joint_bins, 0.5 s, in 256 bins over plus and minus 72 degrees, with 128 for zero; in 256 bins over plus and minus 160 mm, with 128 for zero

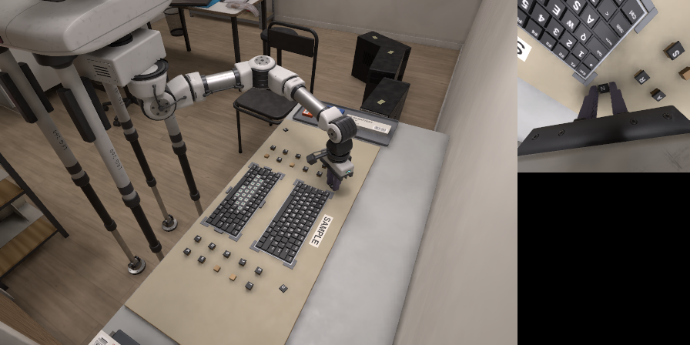R joints -52 91 96 86 88 84 96, 808 95 22, 1 0 -100, -77 63 -1, 22. Torso joints 617. Base. Camera 921 -640 807, -33 62 -71, 91 42 -5

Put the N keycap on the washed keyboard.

128 129 127 128 127 129 128 35 128 128 128 128
